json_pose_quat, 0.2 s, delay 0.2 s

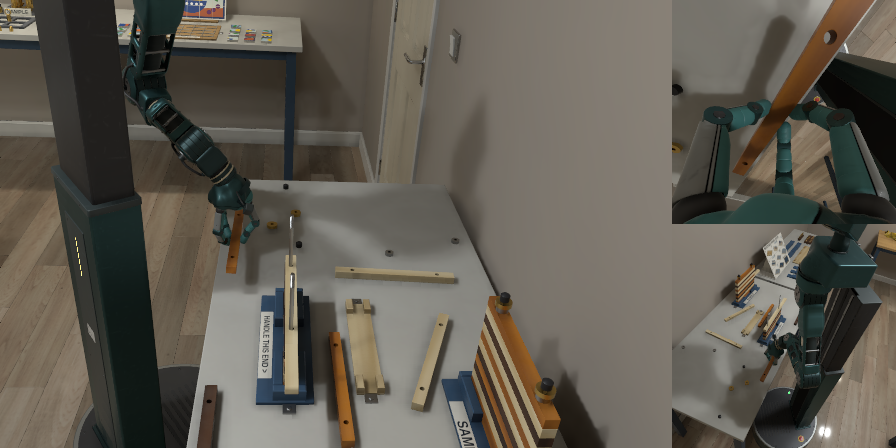R 139 -112 71, 1 0 -100, -83 56 -1, 21, tips 0 -26 152, 13 8 149, -13 8 149. Base. Camera -486 -1252 864, 55 67 -50, 79 -61 6
{"arm": {"position": [0.139, -0.112, 0.071], "rotation": [0.002, -0.470, 0.883, -0.002], "gripper": 0.021, "thumb": [0.000, -0.026, 0.152], "index": [0.013, 0.008, 0.149], "middle": [-0.013, 0.008, 0.149]}, "base": [0.000, 0.000, 0.000]}

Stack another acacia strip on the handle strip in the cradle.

{"arm": {"position": [0.107, -0.190, 0.147], "rotation": [0.007, -0.457, 0.889, -0.009], "gripper": 0.006, "thumb": [0.000, -0.009, 0.145], "index": [0.003, 0.001, 0.143], "middle": [-0.002, 0.001, 0.143]}}
